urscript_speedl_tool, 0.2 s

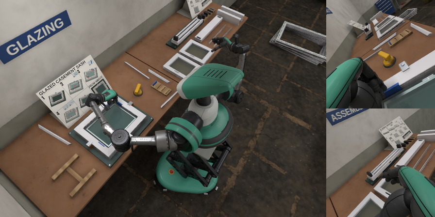R 401 960 1163, -84 52 15, 18 0 98, 96, tips 15 -12 123, 21 106 124, 4 106 125, -13 107 122, -28 104 102. L -255 1155 796, 19 96 18, -56 26 -78, 0, tips 21 -44 81, 17 -48 124, 6 -44 74, -10 -41 66, -22 -39 60. Base. Camera 1263, 4 84 54, 100 -5 0

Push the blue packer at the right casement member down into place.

speedl(in_tool([0.000, 0.000, 0.000, 0.00, 0.00, 0.00]), a=5) # right
rq_move(0) # right
set_thumb([0.000, 0.000, 0.000]) # right
set_index([0.000, 0.000, 0.000]) # right
set_middle([0.000, 0.000, 0.000]) # right
set_ring([0.000, 0.000, 0.000]) # right
set_little([0.000, 0.000, 0.000]) # right
speedl(in_tool([0.019, -0.020, 0.032, 0.02, 0.14, 0.01]), a=5) # left
rq_move(255) # left
set_thumb([0.000, 0.000, 0.000]) # left
set_index([0.000, 0.000, 0.000]) # left
set_middle([0.000, 0.000, 0.000]) # left
set_ring([0.000, 0.000, 0.000]) # left
set_little([0.000, 0.000, 0.000]) # left
set_base([0.000, 0.000, 0.00])
